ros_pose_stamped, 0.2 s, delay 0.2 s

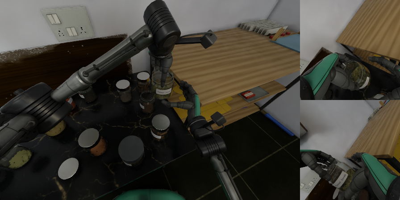R 511 -93 863, 64 77 0, 77 -64 1, 96, tips 15 -20 118, 21 114 119, 4 115 121, -12 115 117, -28 112 96. L 545 -51 917, 0 0 -100, -99 13 0, 75, tips 16 -2 126, 21 -92 126, 4 -92 126, -13 -87 122, -27 -90 109. Base. Head 0 36. Camera 192 0 1188, 65 0 -76, 0 -100 0
right_pose: {position: {x: 0.5111, y: -0.0929, z: 0.8631}, orientation: {x: -0.640, y: -0.302, z: -0.642, w: 0.295}}
right_gripper: {position: 0.0960}
right_thumb: {thumb_x: 0.0155, thumb_y: -0.0200, thumb_z: 0.1181}
right_index: {index_x: 0.0215, index_y: 0.1135, index_z: 0.1194}
right_middle: {middle_x: 0.0042, middle_y: 0.1148, middle_z: 0.1209}
right_ring: {ring_x: -0.0121, ring_y: 0.1148, ring_z: 0.1173}
right_little: {little_x: -0.0281, little_y: 0.1119, little_z: 0.0965}
left_pose: {position: {x: 0.5454, y: -0.0507, z: 0.9172}, orientation: {x: -0.660, y: 0.751, z: 0.001, w: 0.002}}
left_gripper: {position: 0.0751}
left_thumb: {thumb_x: 0.0158, thumb_y: -0.0021, thumb_z: 0.1263}
left_index: {index_x: 0.0213, index_y: -0.0924, index_z: 0.1256}
left_middle: {middle_x: 0.0038, middle_y: -0.0921, middle_z: 0.1257}
left_ring: {ring_x: -0.0127, ring_y: -0.0875, ring_z: 0.1216}
left_little: {little_x: -0.0273, little_y: -0.0899, little_z: 0.1090}
base: {forward: 0.0000, left: 0.0000, turn_left: 0.000}
head: {pan: -0.001, tilt: 0.620}

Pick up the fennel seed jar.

right_pose: {position: {x: 0.5403, y: -0.0574, z: 0.8629}, orientation: {x: -0.640, y: -0.302, z: -0.642, w: 0.295}}
right_thumb: {thumb_x: 0.0154, thumb_y: -0.0202, thumb_z: 0.1180}
right_middle: {middle_x: 0.0042, middle_y: 0.1147, middle_z: 0.1201}
right_ring: {ring_x: -0.0121, ring_y: 0.1144, ring_z: 0.1176}
right_little: {little_x: -0.0280, little_y: 0.1119, little_z: 0.0964}
left_pose: {position: {x: 0.5453, y: -0.0507, z: 0.9182}, orientation: {x: -0.660, y: 0.751, z: 0.001, w: 0.002}}
left_gripper: {position: 0.0604}
left_thumb: {thumb_x: 0.0158, thumb_y: -0.0401, thumb_z: 0.1243}
left_index: {index_x: 0.0199, index_y: -0.0625, index_z: 0.1236}
left_middle: {middle_x: 0.0045, middle_y: -0.0778, middle_z: 0.1244}
left_ring: {ring_x: -0.0127, ring_y: -0.0873, ring_z: 0.1216}
left_little: {little_x: -0.0275, little_y: -0.0901, little_z: 0.1087}
base: {forward: 0.0000, left: -0.0001, turn_left: 0.000}
